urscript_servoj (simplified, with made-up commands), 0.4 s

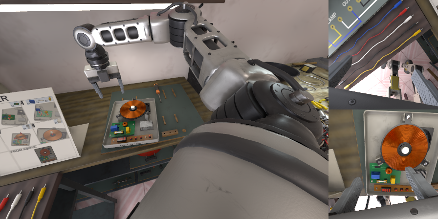R joints 108 40 -110 82 105 -84 -112, 516 -234 1000, 0 0 -100, -48 -88 0, 79. L joints -29 129 35 107 122 -80 35, 403 295 1081, 0 0 -100, 0 -100 0, 110. Torso joints 413. Base. Head -52 45. Camera 90 -64 1289, 44 -56 -71, -79 -62 0
right: servoj([1.8844, 0.6956, -1.9232, 1.4293, 1.8318, -1.4652, -1.9624])
right: rq_move(71)
left: servoj([-0.5105, 2.2522, 0.6036, 1.8653, 2.1303, -1.3928, 0.6140])
left: rq_move(0)
set_torso([0.413])
set_base([0.000, 0.000, 0.0000])
set_head([-0.9078, 0.7845])

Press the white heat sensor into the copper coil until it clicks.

halt
